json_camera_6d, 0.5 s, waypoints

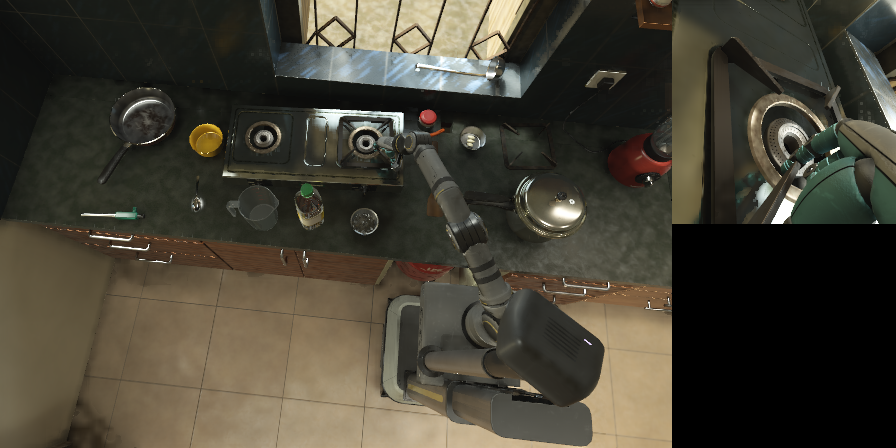R 162 -233 1426, 3 34 94, -71 -65 26, 48, tips 13 -5 105, 12 74 105, 5 38 52. Base. Camera 1402, 1 -30 -95
{"arm": {"position": [0.162, -0.233, 1.426], "rotation": [-0.704, 0.675, -0.222, -0.710, -0.654, 0.263], "gripper": 0.048, "thumb": [0.013, -0.005, 0.105], "index": [0.012, 0.074, 0.105], "middle": [0.005, 0.038, 0.052]}, "base": [0.000, 0.000, 0.000]}

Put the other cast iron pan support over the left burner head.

{"arm": {"position": [0.162, -0.233, 1.425], "rotation": [-0.702, 0.676, -0.223, -0.711, -0.652, 0.261], "gripper": 0.059, "thumb": [0.013, -0.010, 0.104], "index": [0.013, 0.088, 0.104], "middle": [0.005, 0.036, 0.061]}, "base": [0.000, 0.000, 0.000]}
